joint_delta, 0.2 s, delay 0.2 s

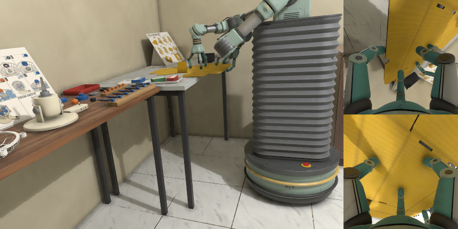R joints 68 19 -74 68 104 -109 -97, 584 -128 777, -1 0 -100, -100 3 1, 105, tips 0 -61 146, 52 31 146, -52 31 147. L joints 52 12 -91 123 54 -120 -1, 406 -65 785, 60 -24 -76, 68 66 33, 75, tips 0 45 147, 40 -23 147, -40 -23 147. Torso joints 326. Base. Camera 65 1673 1029, 37 -88 -30, -93 -36 -10

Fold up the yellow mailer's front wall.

R487500499499477516495485t500499500i498494501m499493500 L564499554490585502475490t500500500i500501499m501500500
